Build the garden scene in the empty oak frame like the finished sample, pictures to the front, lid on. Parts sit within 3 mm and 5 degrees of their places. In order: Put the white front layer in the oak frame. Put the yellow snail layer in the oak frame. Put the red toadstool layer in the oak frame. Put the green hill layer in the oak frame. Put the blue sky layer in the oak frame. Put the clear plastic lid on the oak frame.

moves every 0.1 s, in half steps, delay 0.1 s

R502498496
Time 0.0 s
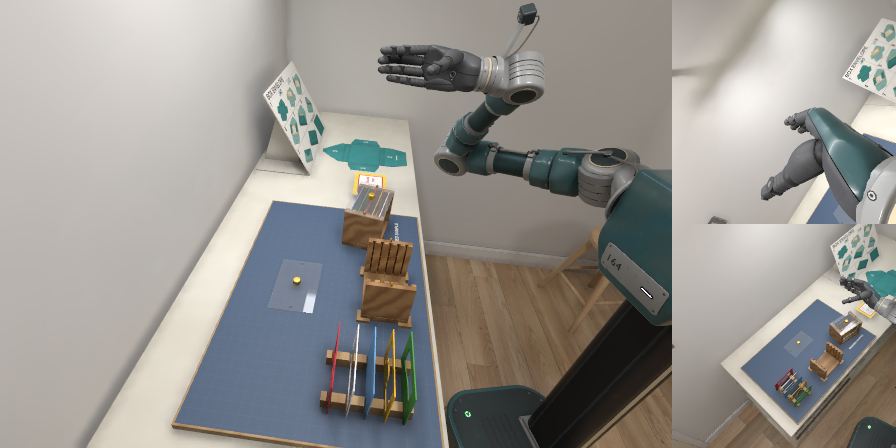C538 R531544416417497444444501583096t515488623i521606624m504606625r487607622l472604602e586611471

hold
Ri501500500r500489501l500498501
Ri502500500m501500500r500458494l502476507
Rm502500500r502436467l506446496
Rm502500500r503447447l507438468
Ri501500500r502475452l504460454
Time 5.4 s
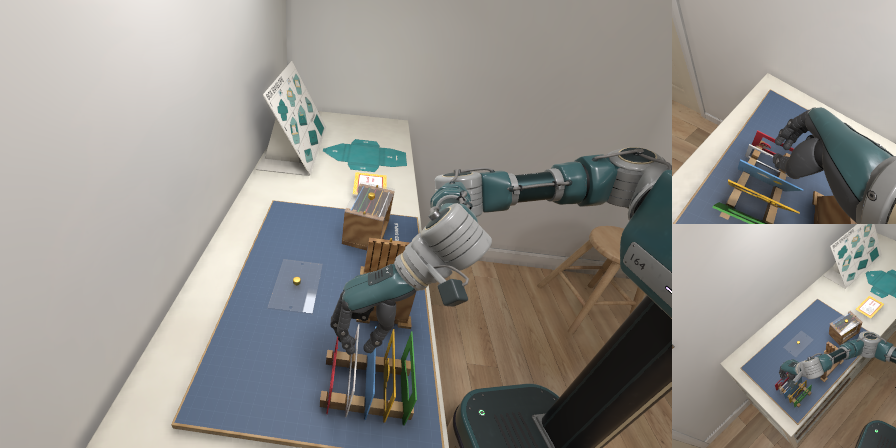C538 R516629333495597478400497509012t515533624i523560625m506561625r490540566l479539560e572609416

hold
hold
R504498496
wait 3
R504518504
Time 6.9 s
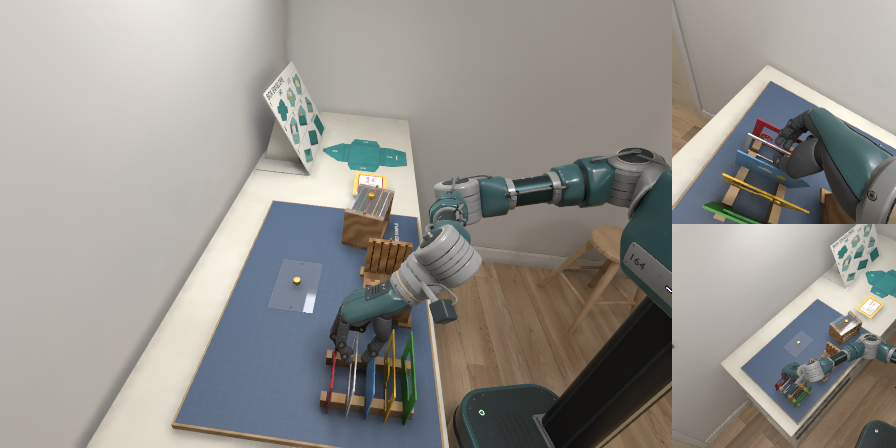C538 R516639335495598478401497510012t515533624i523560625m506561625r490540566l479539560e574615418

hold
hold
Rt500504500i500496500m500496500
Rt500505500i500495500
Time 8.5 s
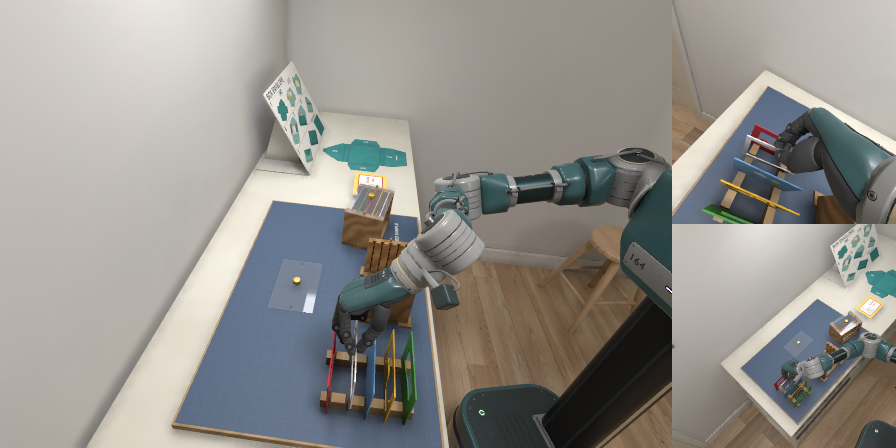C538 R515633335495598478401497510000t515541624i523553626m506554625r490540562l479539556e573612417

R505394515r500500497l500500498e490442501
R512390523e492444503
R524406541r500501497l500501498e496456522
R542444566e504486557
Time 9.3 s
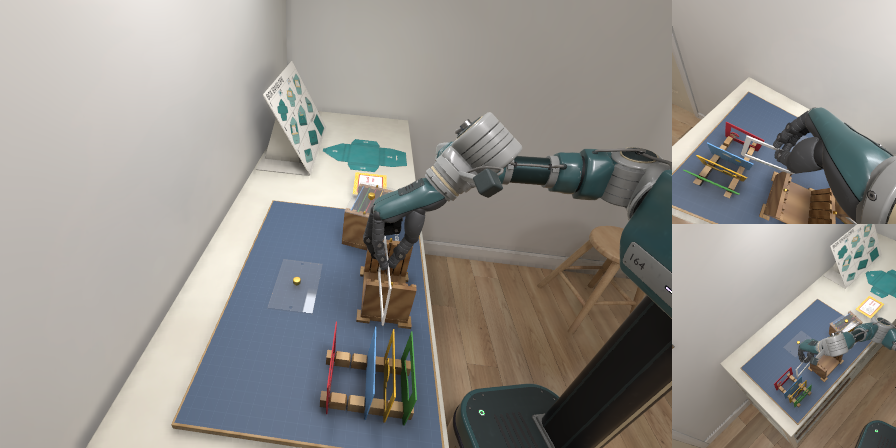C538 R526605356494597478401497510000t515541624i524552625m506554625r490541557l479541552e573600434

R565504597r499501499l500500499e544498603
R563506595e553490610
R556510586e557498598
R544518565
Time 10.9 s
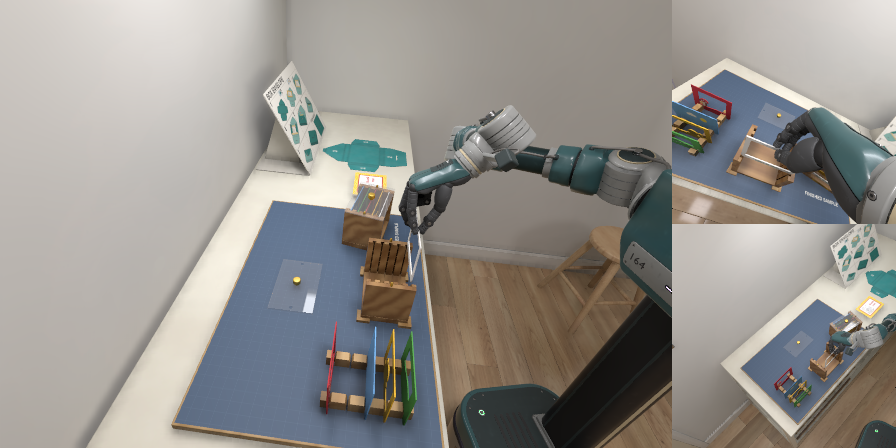C538 R544611387491597479401495516000t515541624i524552625m506554625r490543556l478542551e589604465

R502510498
R502510498
R502510498
R502510498
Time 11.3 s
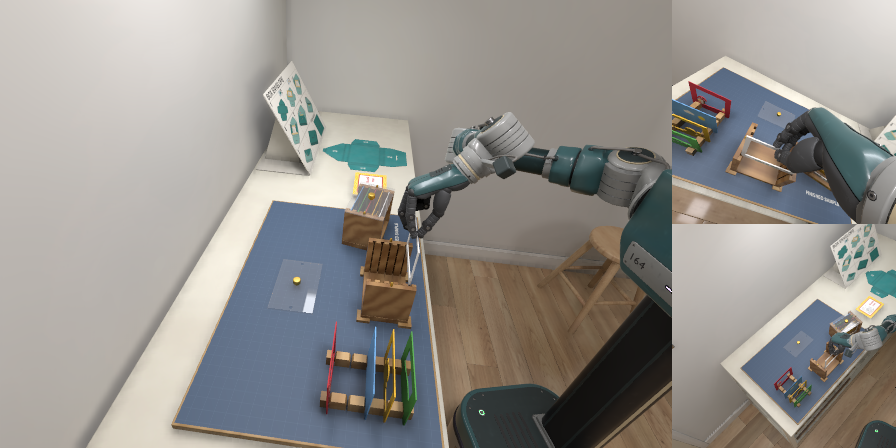C538 R544614387491598480402494517000t515541624i524552625m506554625r490543556l478542551e590605466

R502506498
hold
R502500498
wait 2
R502522498
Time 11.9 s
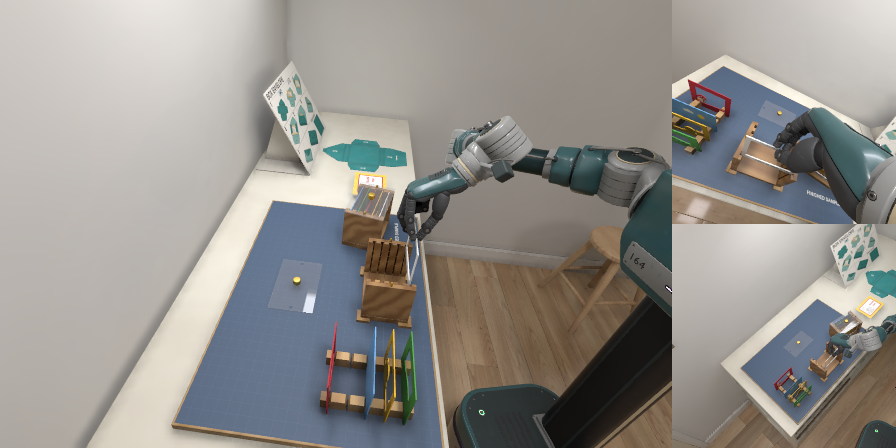C538 R544615387491598480402494517000t515541624i524552625m506554625r490543556l478542551e590606466

R502548498
R502568498
R502574498
R502566498
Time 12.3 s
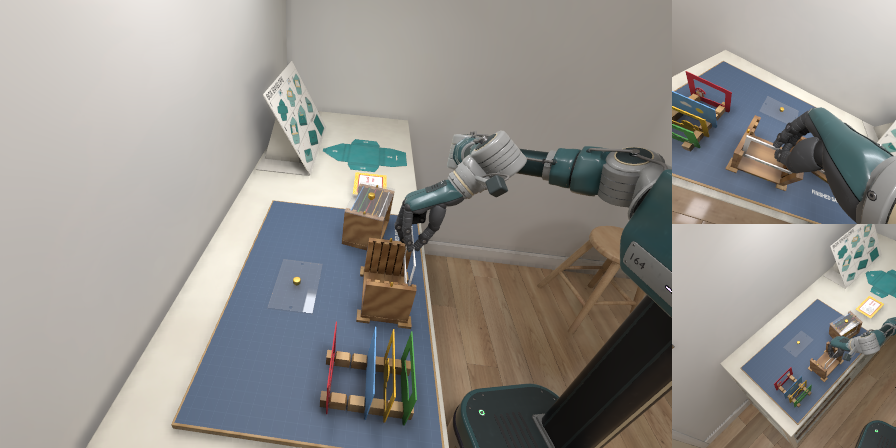C538 R544624387491598480402495516000t515541624i524553625m506554625r490543556l478542551e593610468

R502552498
R502532498e513508511
R502518498
R502506498
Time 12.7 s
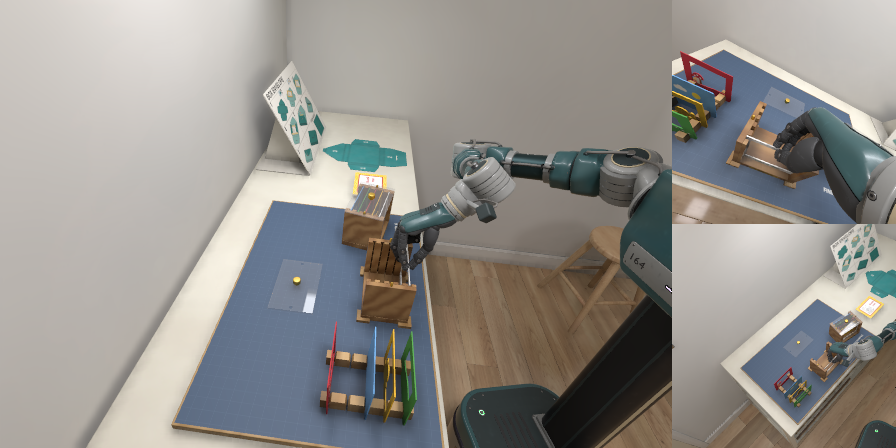C538 R544635387491598480402495516000t515541624i524553625m506554625r490543556l478542551e596614469

Rt503512495i498493497
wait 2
R500502498t501506498i499496499m500497499
Rt500500501i500500501m500500501
R498500498t500499500i500501500m500501500
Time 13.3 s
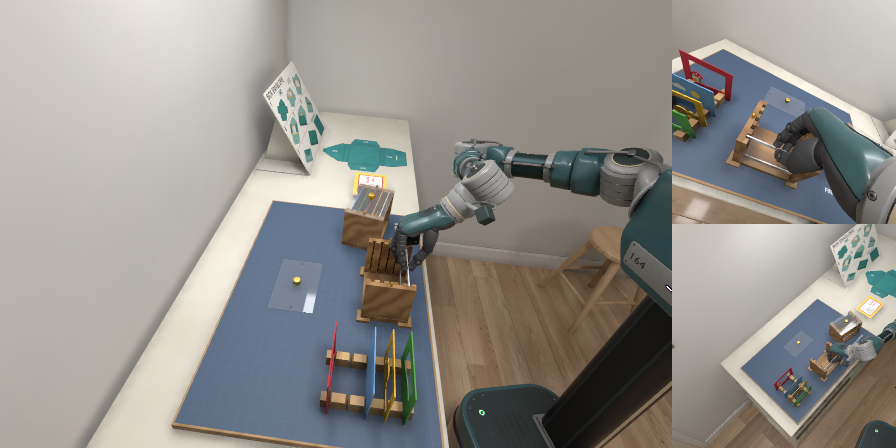C538 R544636387491598480402494517000t516540624i524553625m506554625r490543556l478542551e596614470

Rt500499500i500502500m500502500
R498496498t500499499i500505500m500503499
R500488498t500498500i500504500m500504500
R500466498t500496500i500506500m500504501r500500503l500499503
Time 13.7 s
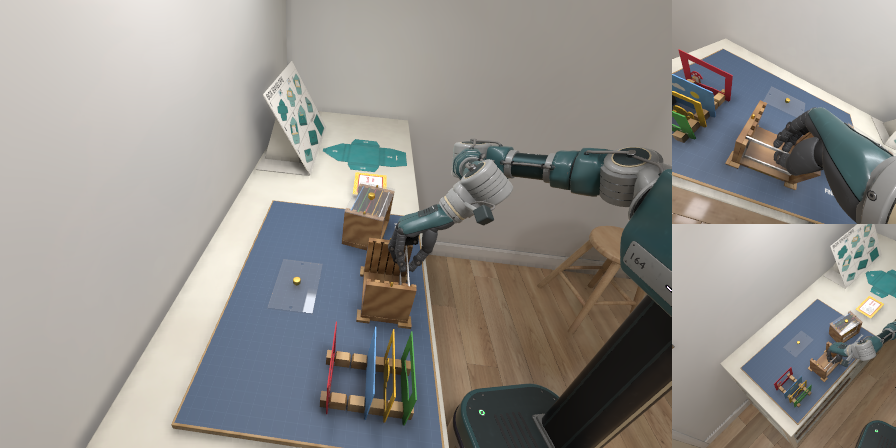C538 R543636387491598480402495516004t515537624i524556626m506556625r490543556l478542551e596614469

R501448492t500496500m500503501r500499504
R495446467498500500500r500498507l501498506
R490454439t500499500l501499504
R482472414496498500500i499500500r500501504l500500503
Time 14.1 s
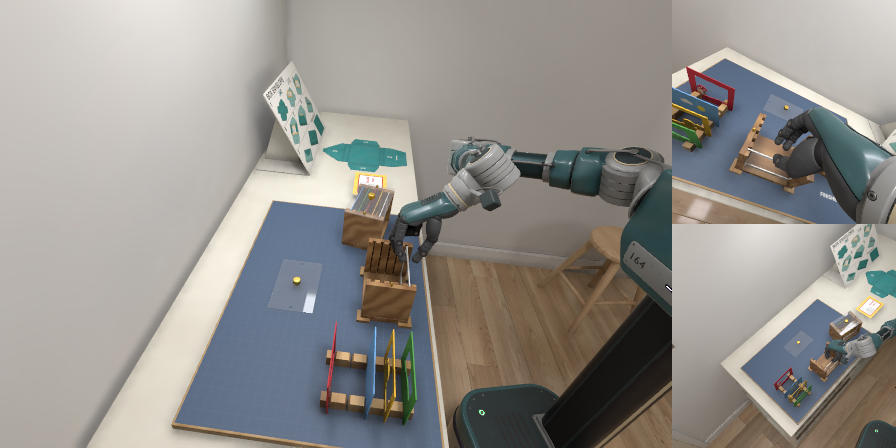C538 R542626383491597479402495517012t515533624i524560626m506560625r490541561l478540555e592612466

R480490402494496501500r500500502l500500502e451500425
R478500397492496501500r500500502
R478498397492494499500r500499502
R478502397492494499500l501500501
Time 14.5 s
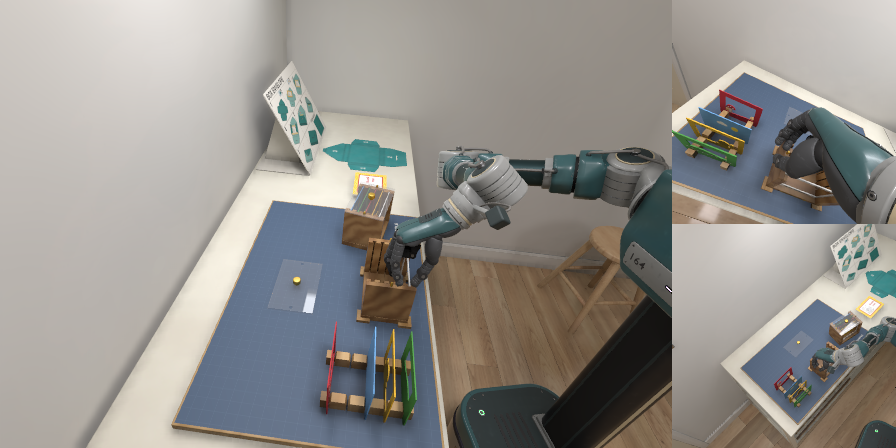C538 R538624365492597475401495515012t515533624i523560626m506560625r490541564l478540558e581611449

R480506400492496501500l501500501
R481522404492496501500
R483534412e488512437
R487536432496498500500
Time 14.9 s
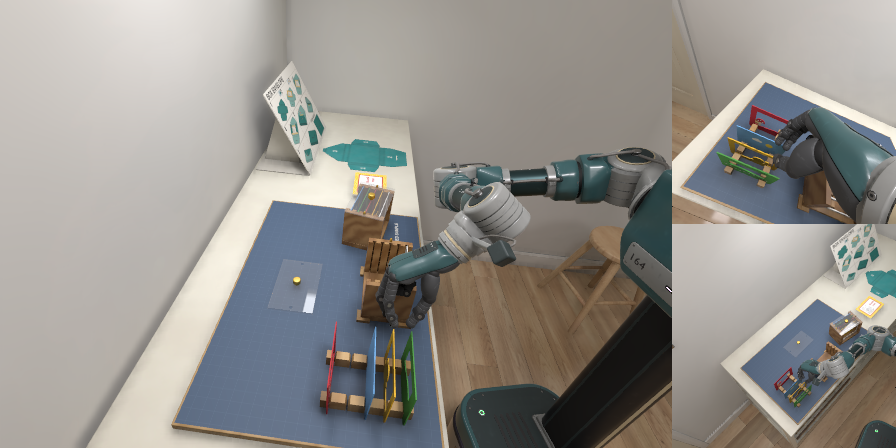C538 R534626344493595470401497511012t515533624i523560626m506560625r490540566l479539559e575613432

R490526455
R498516478
hold
hold
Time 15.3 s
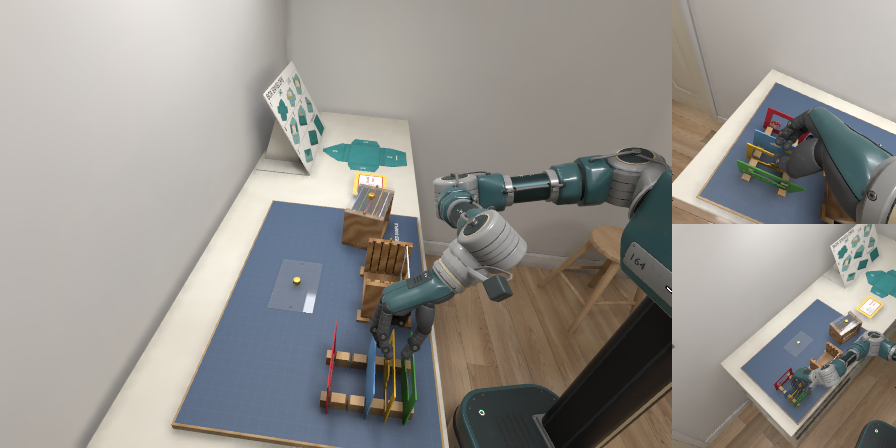C538 R531632333494595468401497510012t515533624i523560626m506560625r490540566l479539559e574615424

hold
R502518498
R502536498
R502538498
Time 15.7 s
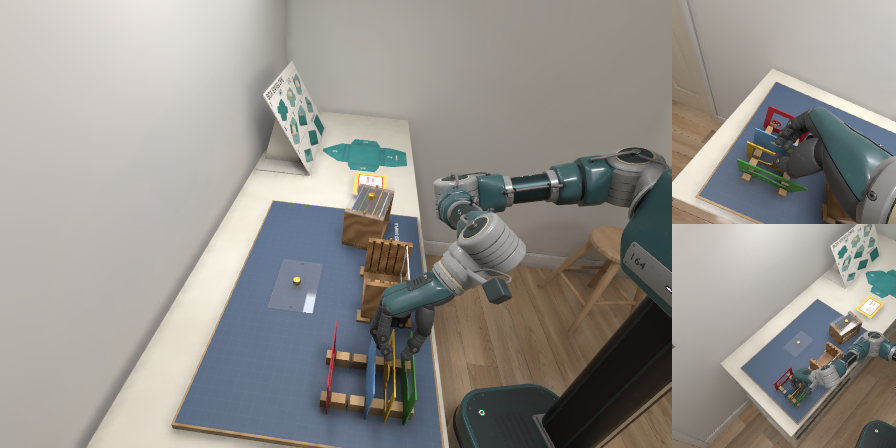C538 R531633333494595468401497510012t515533624i523560626m506560625r490540566l479539559e575616424

R502526498
R502514498
hold
hold
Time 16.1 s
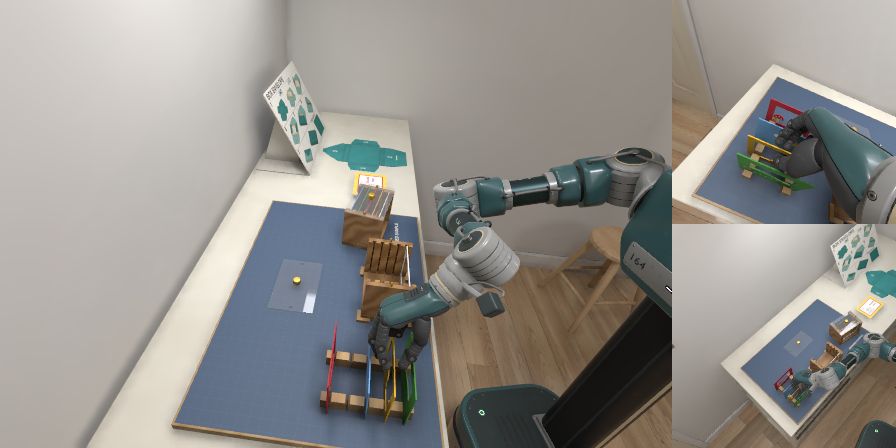C538 R531640333494595468401497510012t515533624i523560626m506560625r490540566l479539559e576620425

hold
Rt500505500i500494500m500495500
hold
Rt500505500i500494500m501495500
Rt500505500i500494500m500495500
Rt500505500m500495500
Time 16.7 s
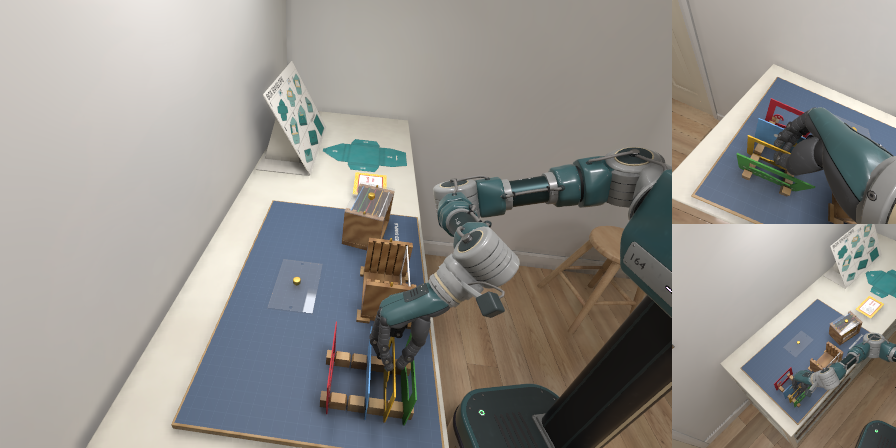C538 R531640333494595468401497510002t515538625i523555626m506555626r490541566l479539559e576620425

Rt500502499i500497499m500498499
R502492500t500506498i499496498m500498498
R500478500t501511496i499495498m500496497r500500497l500500498
R498462500t502516494i499496498m499495497
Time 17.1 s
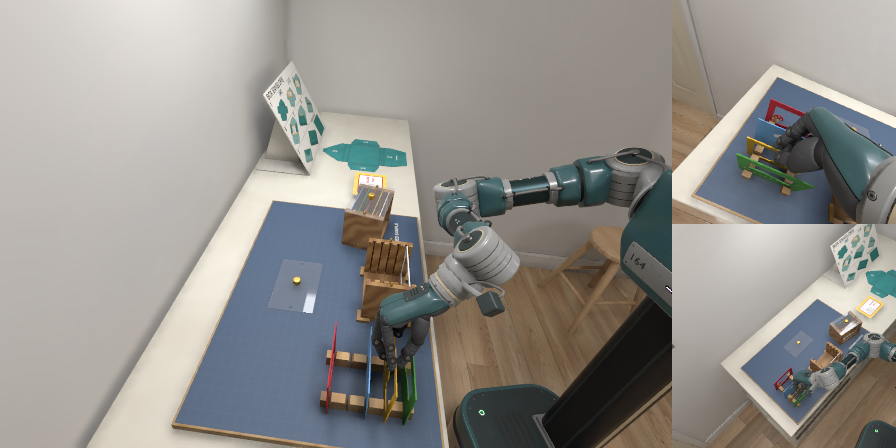C538 R531639334494595468401497510000t515538625i523551626m506552625r490540566l479539559e576619425

R500454500i499497498l501500497e490472497
R502438502t502517494i499495498m500495498r500500497e488462497
R501414506t502515495m500494498l501501498e486452495
R505398513r500500497l501501498
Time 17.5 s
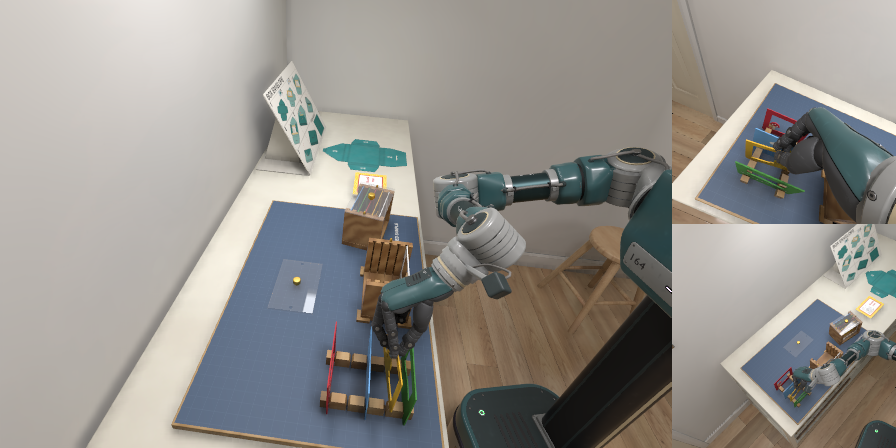C538 R531629334494595468401497510000t515539624i523550625m506552625r490540563l479539556e574614424

R506392519
R510410539i499497499r500501497l500500498
R515442570502500502500
R518472598r500501497l500500498
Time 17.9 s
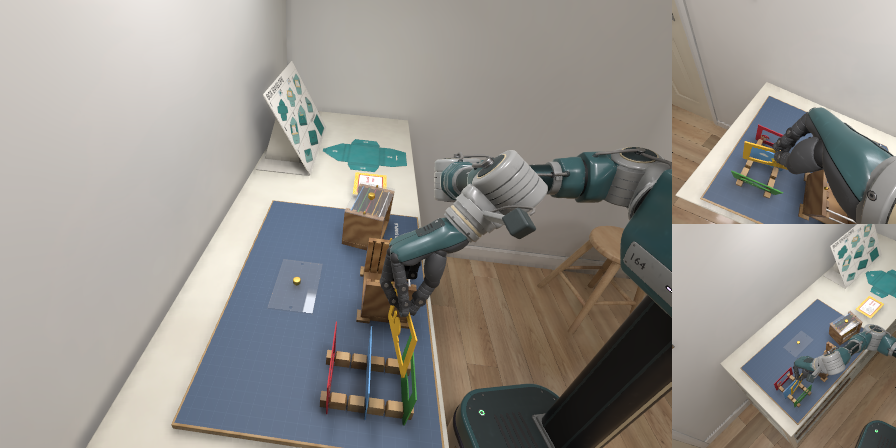C538 R531609339494594468401497510000t514538625i524549625m506552625r490541560l479540554e572603425

R521490609e527506597
R521498609500498498500e534506600
R522500607i499496498r500501499l500501499
R522502605502498500500
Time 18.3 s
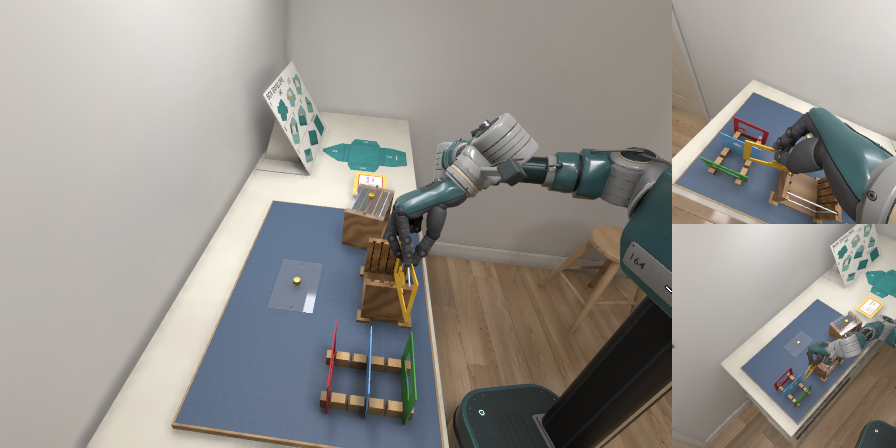C538 R534605358493595468401496510000t514539625i524550625m506552625r490541557l479540552e577604444

R522506603
R519510588
R514516566
R508514537t503516495i499497499m499493497r500501499
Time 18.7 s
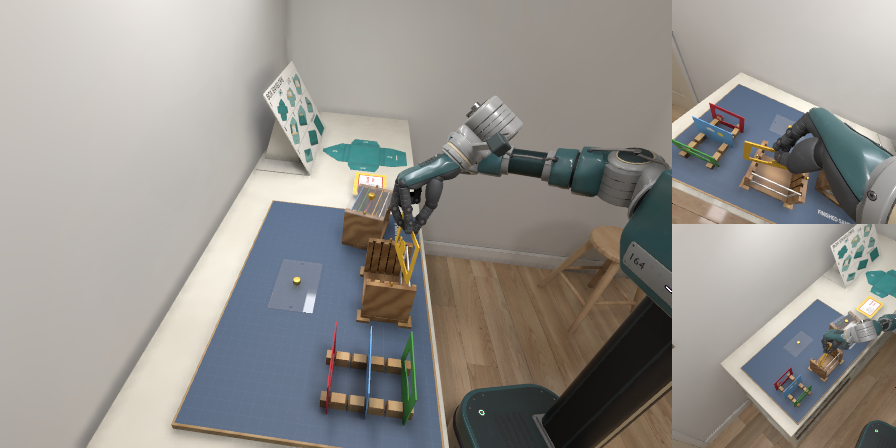C538 R538606381493595468401496509000t514538625i524549625m506552625r490542557l478541551e588606463

R505508515
hold
hold
hold
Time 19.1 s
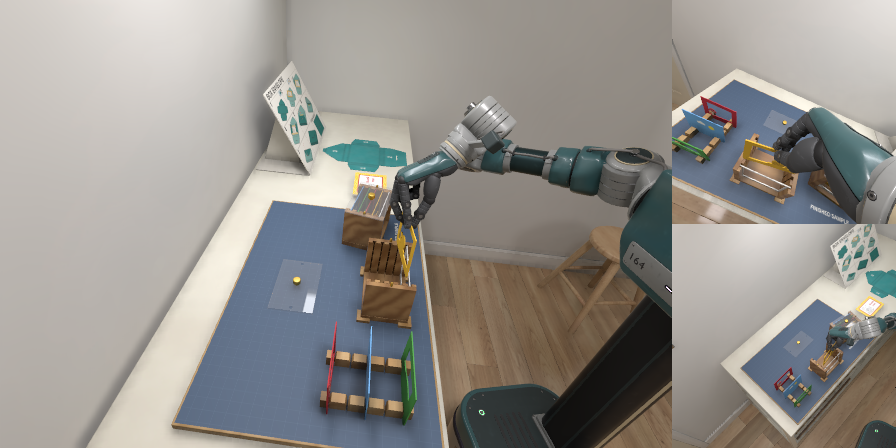C538 R540608388494595468400496509000t515539625i524550626m506552626r490543556l478541551e592607468

R502500496502504500500
R502504496504512498500
R503508494506516499500
R502510496504516500500
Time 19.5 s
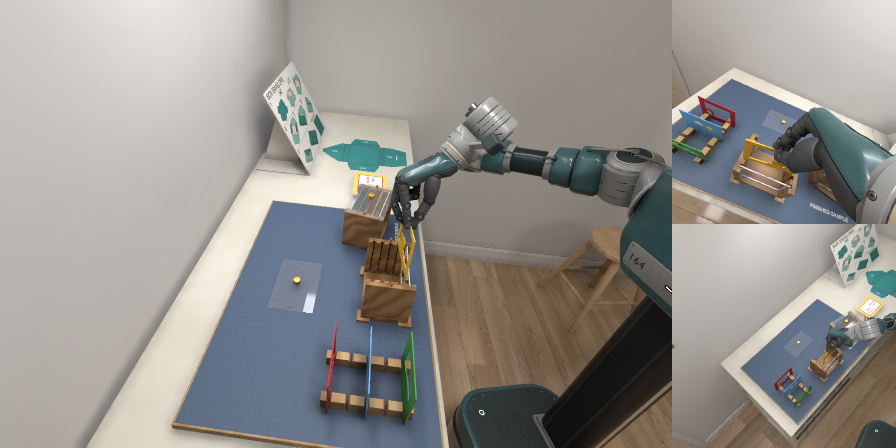C538 R540609388493595470401497513000t515539625i524550626m506552626r490543556l478541551e591607467

R502512496504512500500
R502512498
R502510498
R502510498t504516494m500492495
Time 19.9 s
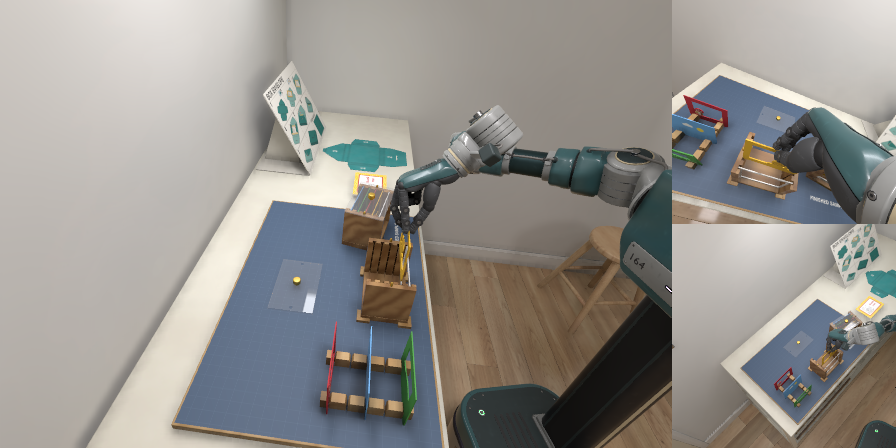C538 R540611388491596473402496521000t515539625i524550626m506552626r490543556l478541551e589608464

R502510498
R502510498
R502510498500502500500
R502506498
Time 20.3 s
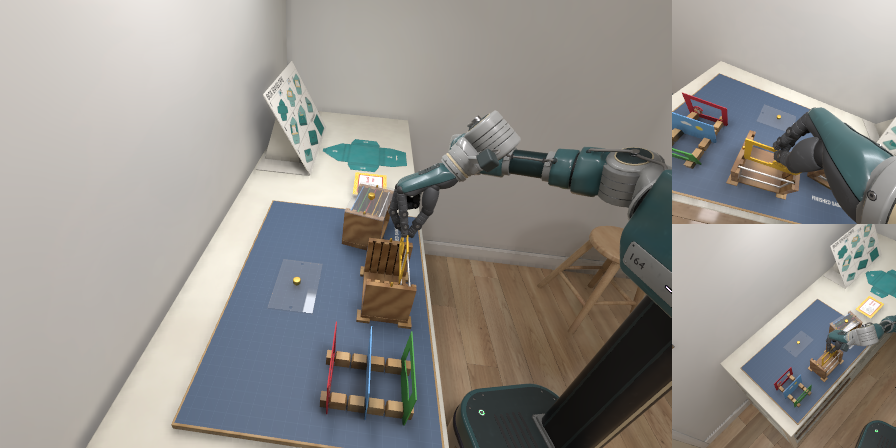C538 R539614388491596473402496521000t516539625i524550626m507552625r490543556l478541551e590609465

R502498498500500500500
hold
hold
hold
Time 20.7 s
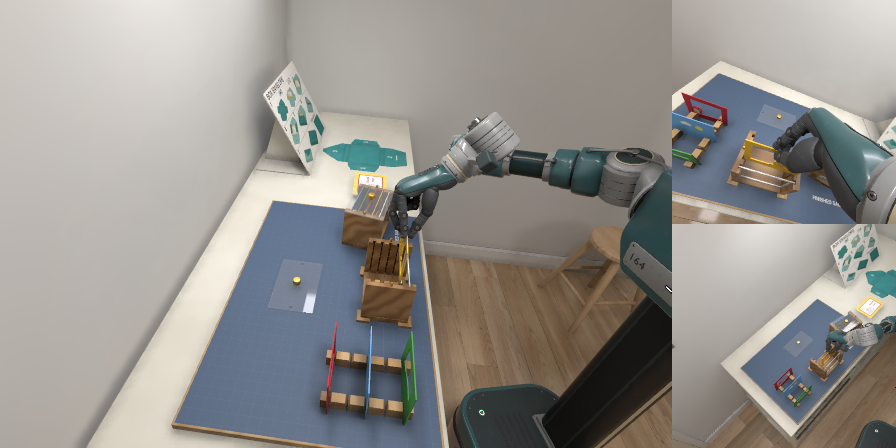C538 R539614388491596473402496522000t516539625i524550626m507552625r490543556l478541551e590609465

hold
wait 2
R502488498
R502478498
R502472498
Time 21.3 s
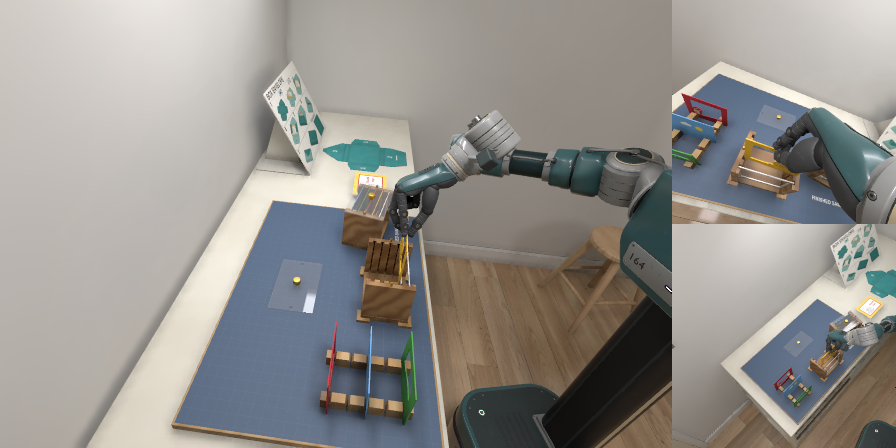C538 R539613388491596473402496522000t516539625i524550626m507552625r490543556l478541551e590609465

R502476498
R502484498
hold
hold
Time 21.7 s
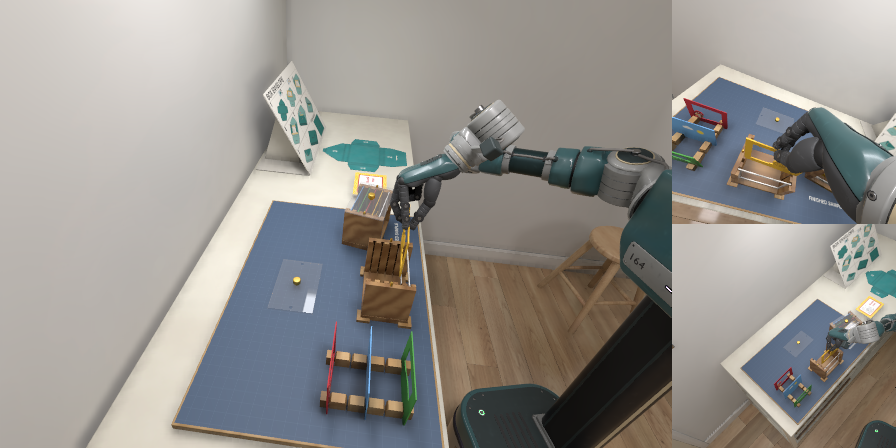C538 R539609388490596473402496522000t516539625i524551626m507552625r490543556l478541551e589607464

hold
R504502498500498500500
R504506498498496502500
R504510500496494502500
R502510500496494502500
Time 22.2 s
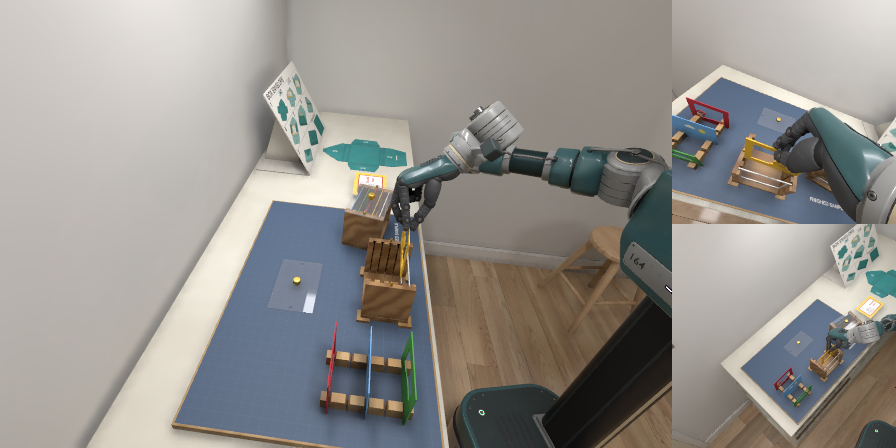C538 R540610388491596472402496520000t516539625i524551626m507552625r490543556l478541551e589607464

R502512500498496502500
R502510498
R502510498
R502510498
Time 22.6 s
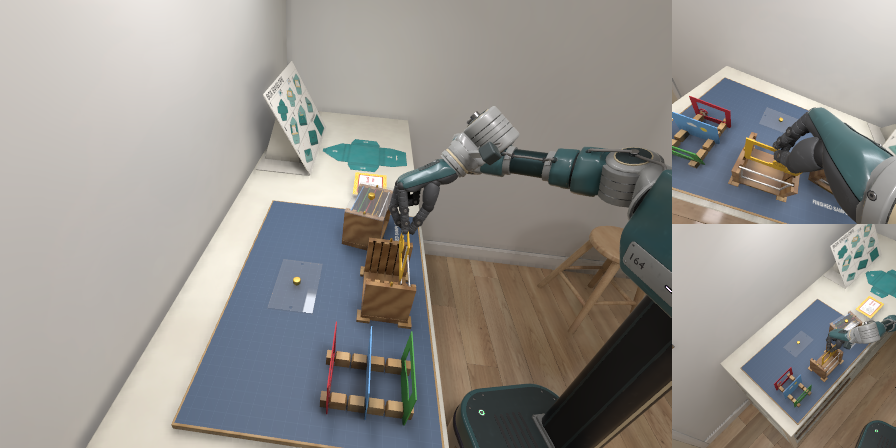C538 R539612388490595470402496517000t516539625i524551626m507552625r490543556l478541551e591609467

R502512498
R502510498
R502508498
R502506498
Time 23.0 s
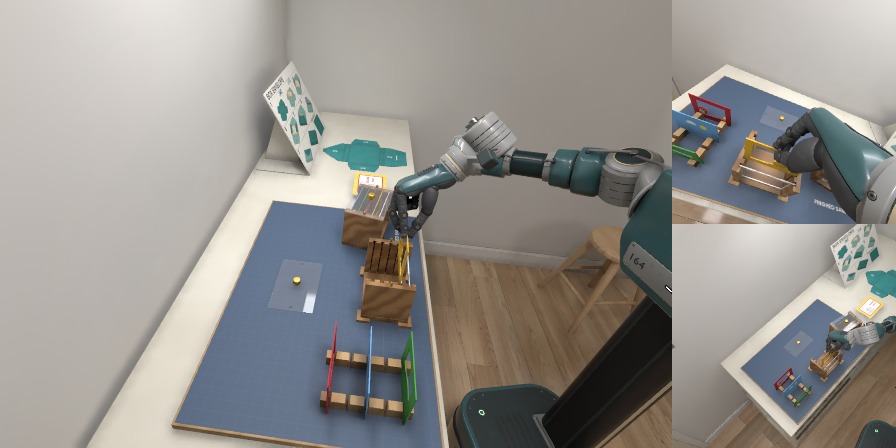C538 R539614388491595470402496517000t516539625i524551626m507552625r490543556l478541551e592610467

hold
hold
hold
R504522498498498500500
R504548498
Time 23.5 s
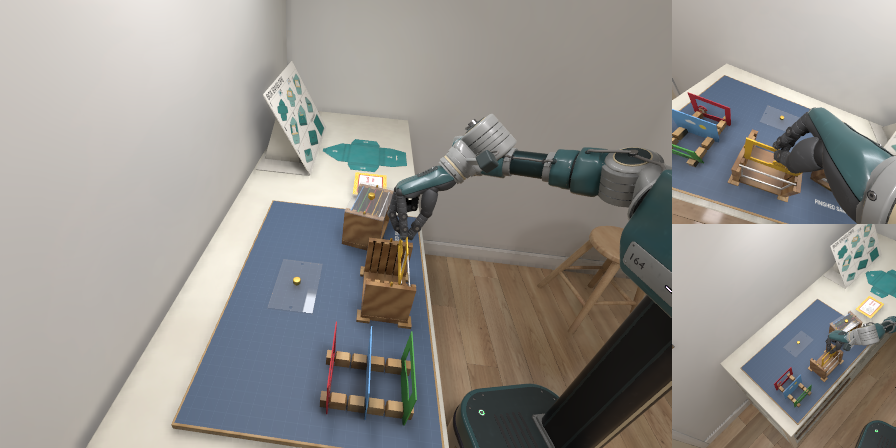C538 R539615388491595470402496517000t516539625i524551626m507552625r490543556l478541551e592611467

R502566500
R502570498500500502500
R502564498
R502550498
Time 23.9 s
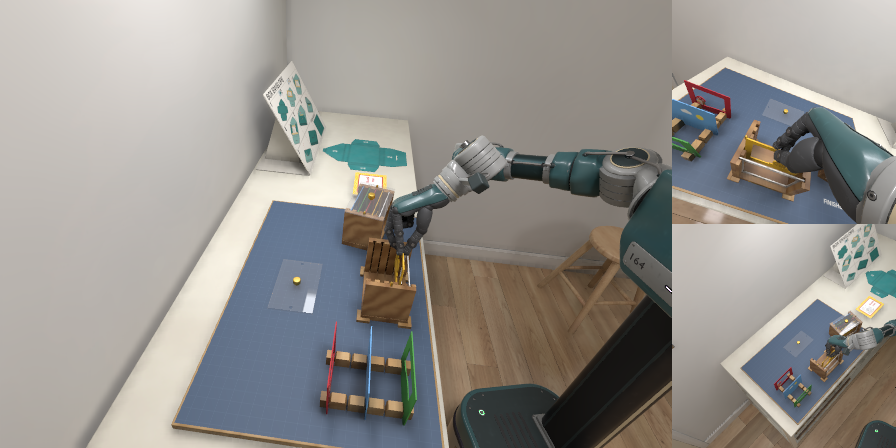C538 R539628388491595469401496517000t516539625i524551626m507552625r490543556l478541551e597616470

R502532498
R502518498
R502508498
hold
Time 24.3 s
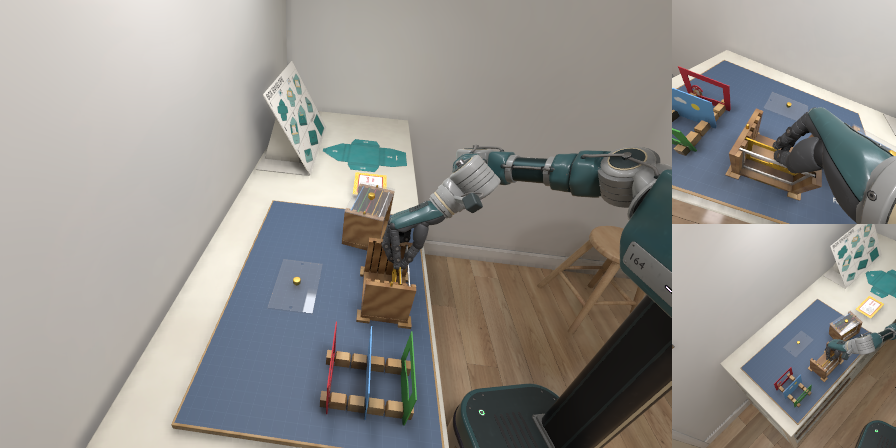C538 R540636388490595469401495517000t516539625i524551626m507552625r490543556l478541551e600620471

hold
Rt502512496i499498499m499495498
R500500500t501504499i500499500m500498499
R498500500t500499500i500501500m500501500
R498498498t500499500m500501500
R500494498t500499500i500504501m500502500
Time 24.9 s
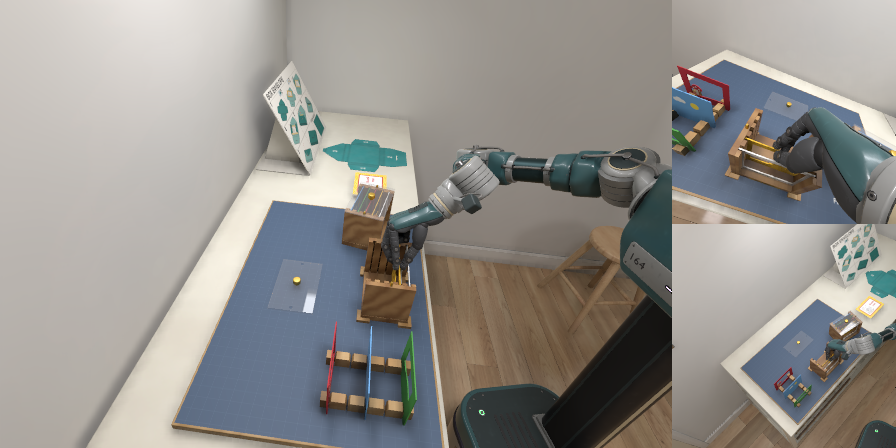C538 R539636388490595469401495517000t516538625i524551626m507552625r490543556l478541551e600620471

R500486498t500499500m500503500e498488504
R500464496t500496499i501509501m500506500r500499501l500499501
R497446490t500494499i500511500m500506500r500499502l500499504
R481446464498498500500r500498506l500499503
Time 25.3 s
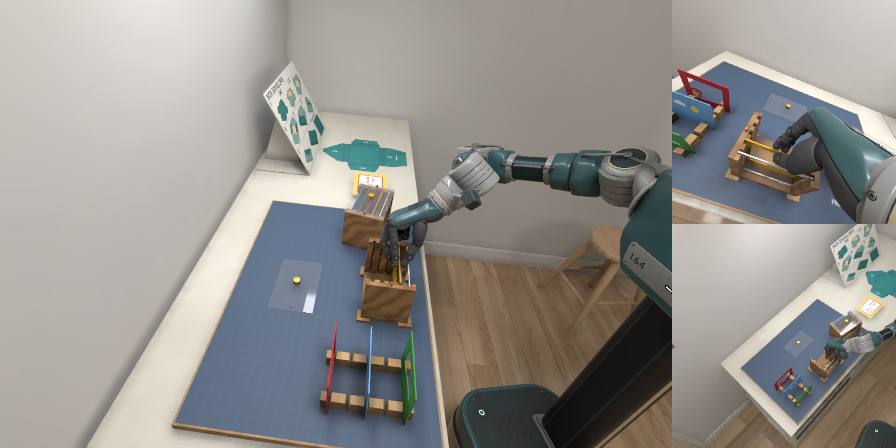C538 R539633388490595469402495517004t515535625i524552626m507555625r490543556l478541551e599618471

R462458436t500499499i500504498m499503500r500499504l501499506
R448476415498498500500t500502500r500497504
R443490404498496500500r500498503l501499504
R441498404496496502500r500499503l500500502
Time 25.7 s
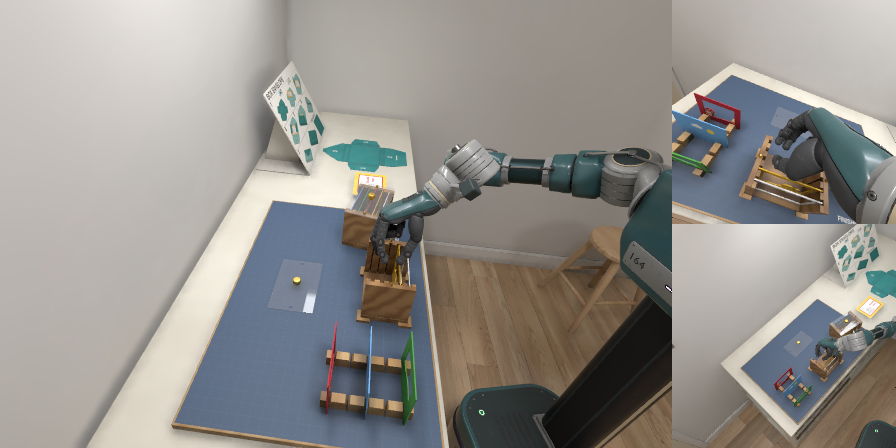C538 R533624379491594468401496516014t515531624i524561626m507560625r490541561l478540556e588616458

R441500404494496501500e458496417
R441502404494496501500r500500502l500500501e464492418
R441506404494496501500r500500502
R445522408496496502500r500501501
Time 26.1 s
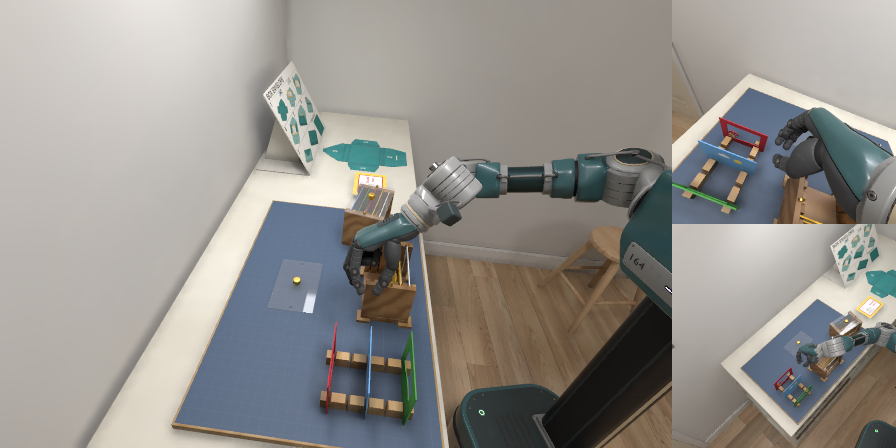C538 R519624356493593465401497512012t515533624i524560625m506561625r490539564l478539559e578615440

R448536414496496502500r500501501
R460540434
R474532455
R488518479
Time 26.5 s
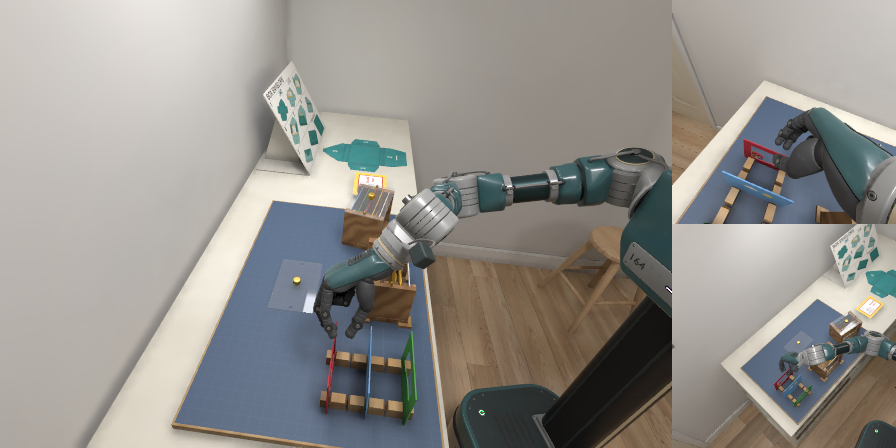C538 R508630339494592462400498509012t515533624i524560625m506561625r490540566l479539560e574616423

hold
hold
hold
R504512498
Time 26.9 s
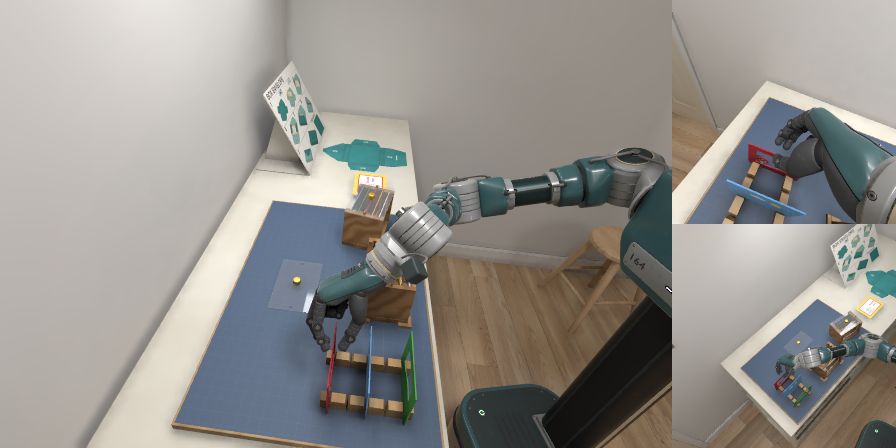C538 R506633336494592462401497510012t515533624i524560625m506561625r490540566l479539560e574616421

R504526498
R504528500
R504522500
R504518498
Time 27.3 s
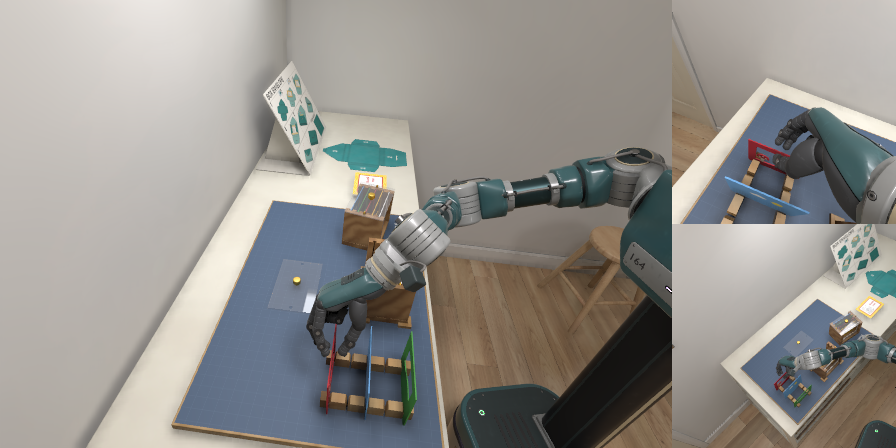C538 R506636336494592462401497510012t515533624i524560625m506561625r490540566l479539560e575619421

R502516498
R502508498
hold
hold
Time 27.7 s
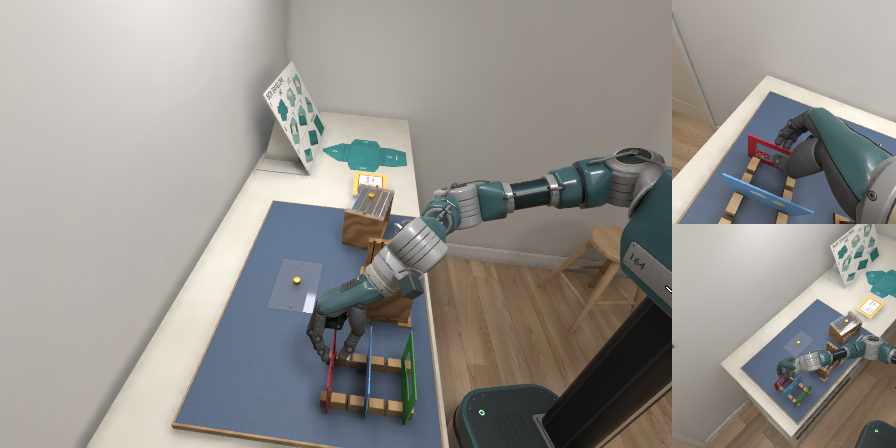C538 R506640336494592462401497510012t515533624i524560625m506561625r490540566l479539560e576621421

Rt500503500i500498500m500498500
Rt500505500i500495500m500496500
Rm500496500
Rt499505500i500495500m500496500
Rt499504500i500495500m500496500
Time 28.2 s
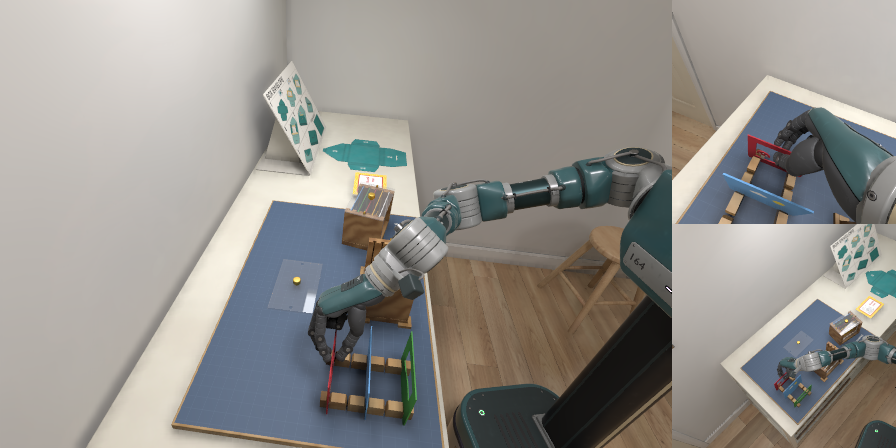C538 R506640336494592462401497510006t516536624i524557625m506558625r490540566l479539560e576621421

Rt500505500i500495500m500496500
Rt500500499i500499500m500495500
Rt500504499i499497499m500500499
Rt501510497i498496498m500498499r500500498l500500498
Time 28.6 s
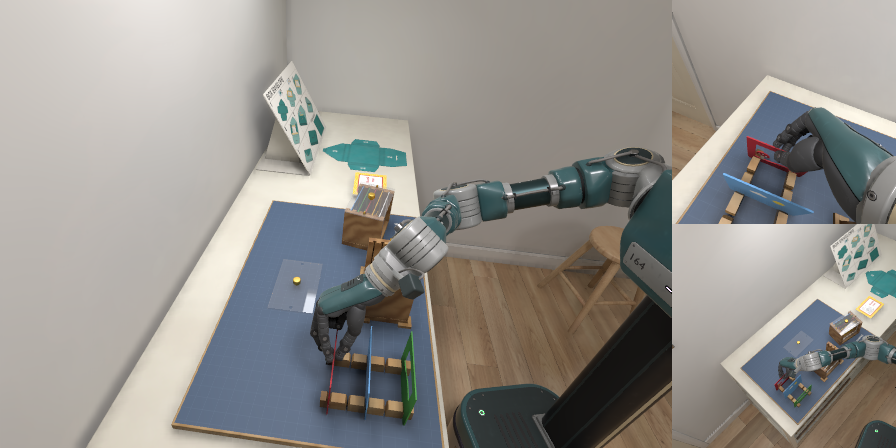C538 R506640336493592462401497510000t515539625i524553626m506553625r490540566l479539560e576621422

Rt501515495i498494497m500497497r500500497l501500497
Ri498493497
Rt501513495i498492497m499495497r500500497l501501497
R502496498r500500497
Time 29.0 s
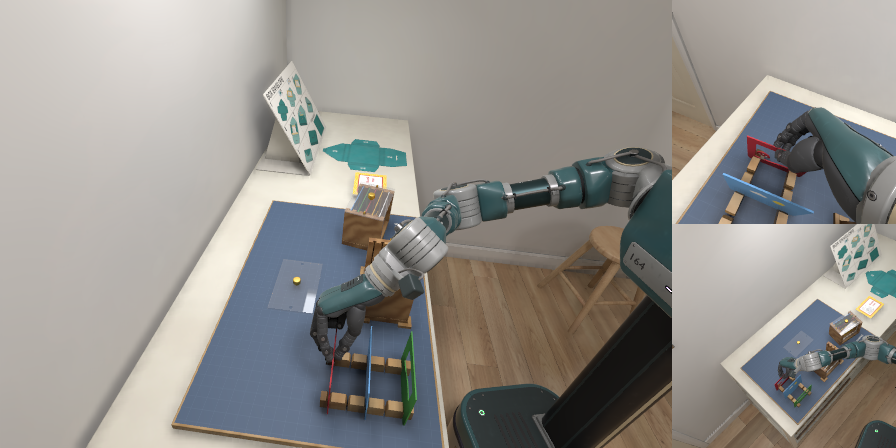C538 R506640336494592462401497510000t515541624i524553626m507554625r491540563l479539557e576621421

R502484498l500500498
R504468498r499500497l500500498e492480499
R506452499e490472499
R504440502m500495498r500501497l500501498e490470499
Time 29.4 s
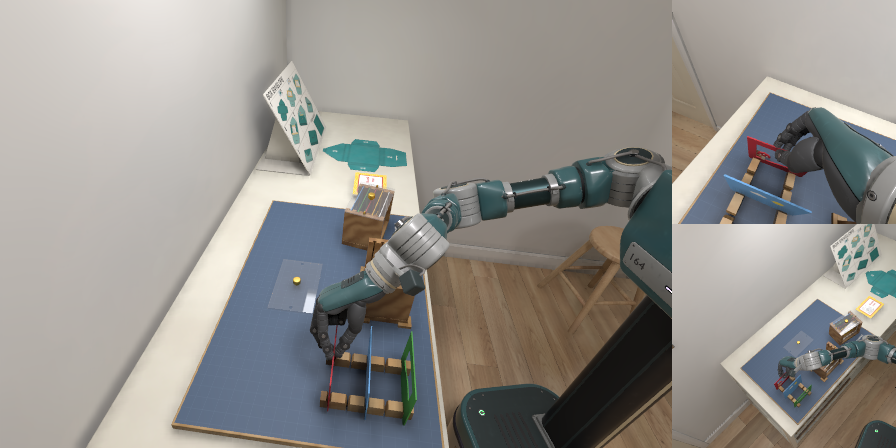C538 R506638336494592462401497510000t515541624i523553626m506554624r491540561l479540555e575619421

R503420506e488460497
R505400513e486450497
R510390519r499501498l500501498e488444503
R517398532e492450517
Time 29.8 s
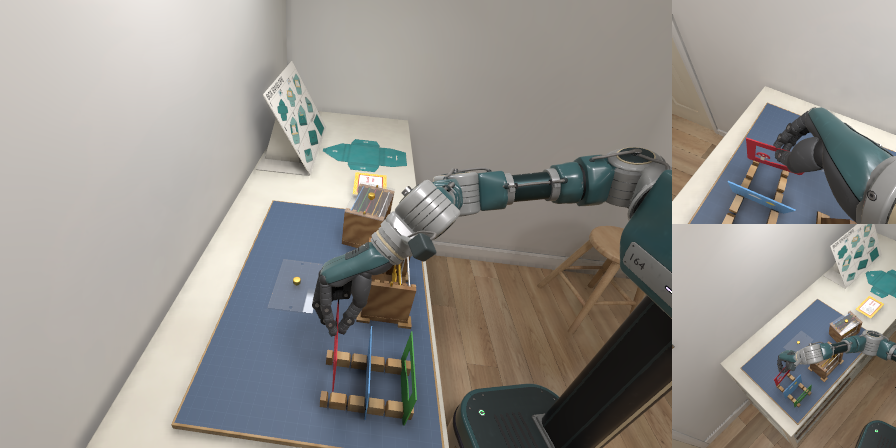C538 R507621338493592462401497510000t514541624i523553626m506554625r491541558l479541553e573610421

R534432560
R552468586r500502499
R561492598
R563500599
